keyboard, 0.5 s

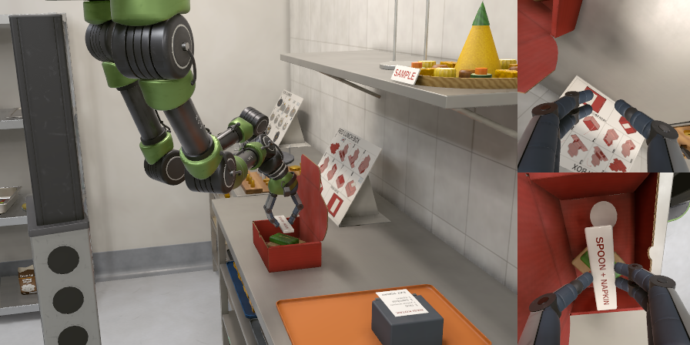R 59 608 1646, -1 100 0, -98 -1 -20, 29, tips 0 -24 145, 12 22 146, -12 22 146. L 50 540 1886, 53 84 10, -60 29 74, 30, tips 0 24 145, 12 -23 147, -12 -23 146. Base. Camera 1571, -1 27 96, 100 3 0

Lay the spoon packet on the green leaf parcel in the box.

R> f28 x15 L> x1
